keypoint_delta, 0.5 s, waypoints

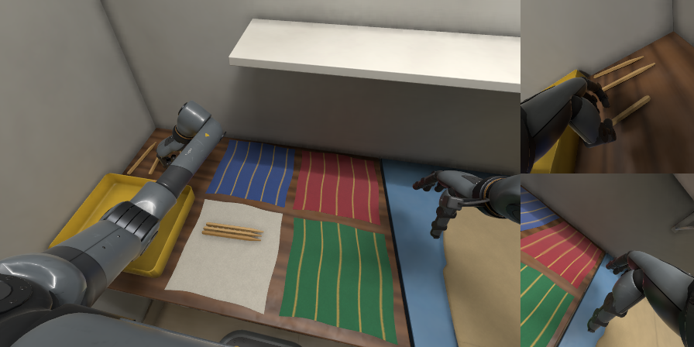R 370 441 268, 0 100 0, 21 0 98, 96, tips 17 -13 122, 29 106 123, 6 107 125, -18 107 121. L -288 599 542, 2 100 1, 99 -2 14, 10, tips 17 -28 108, 26 -65 109, 6 -44 75, -13 -40 66. Base. Head 11 50. Camera 628, 0 77 64, 100 0 0

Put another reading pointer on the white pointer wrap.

Rt500500500 L498522504504500503495500500t500500500i499500500m500500500r500500500
